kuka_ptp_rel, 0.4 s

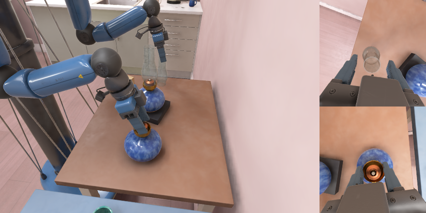R joints -6 -9 119 0 -87 0, 452 -178 140, 38 4 -92, 10 -100 0, 48. L joints 10 -3 121 0 -103 1, 445 283 170, 25 5 -97, 20 -98 0, 72. Torso joints 773. Base. Camera 562 -578 552, -11 77 -63, 99 16 2

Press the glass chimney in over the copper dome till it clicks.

R: PTP_REL {A1 0.05, A2 -0.06, A3 0.06, A4 0.03, A5 0.02, A6 -0.05}
L: PTP_REL {A1 -0.07, A2 -1.70, A3 -5.20, A4 -0.03, A5 6.93, A6 0.07}
